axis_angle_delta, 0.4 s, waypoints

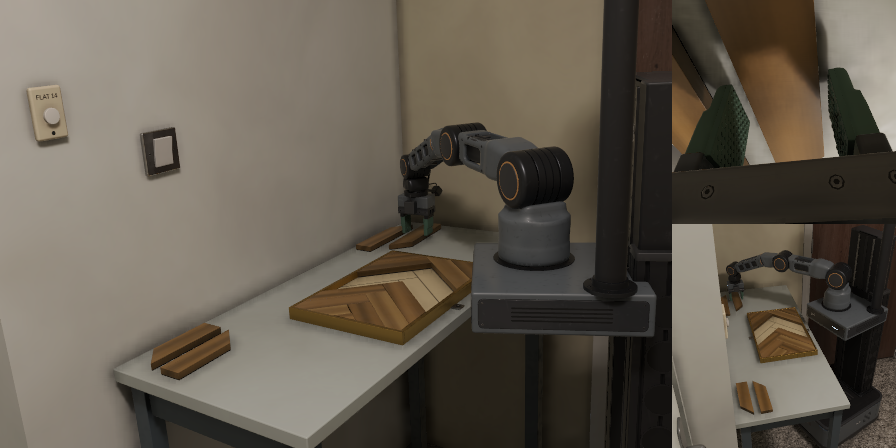R 353 -564 28, 0 0 -100, -93 36 0, 58. Base. Camera 145 1382 602, 22 -94 -27, -98 -21 -7

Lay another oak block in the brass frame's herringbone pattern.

position: 0.0 0.0 -0.3; rotation: -0.90 -0.43 -0.05 0.1; gripper: 3.8
base: 0.0 0.0 0.0
